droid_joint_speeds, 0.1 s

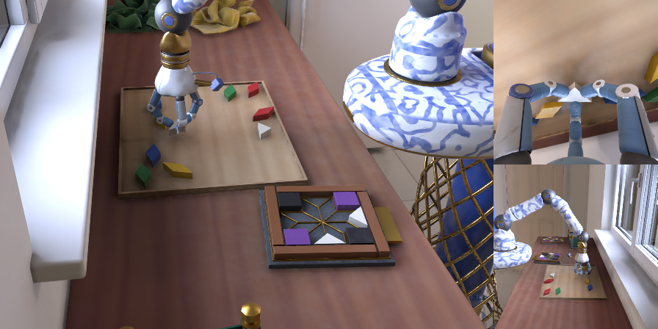R joints 1 53 -11 90 14 38 -55, 570 -78 37, 1 0 -100, 81 59 1, 20, tips 0 -19 132, 15 8 133, -15 8 133. Torso joints 567. Base. Camera 640 1050 667, -17 -82 -54, -98 18 3

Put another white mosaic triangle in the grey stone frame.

[-0.34, -0.29, -0.13, 0.51, 0.17, -0.16, 0.61, 0.96, 0.000, 0.000, 0.000, 0.000, 0.000, 0.000, 0.000, 0.000, 0.000, 0.000, 0.000, 0.000, 0.00]
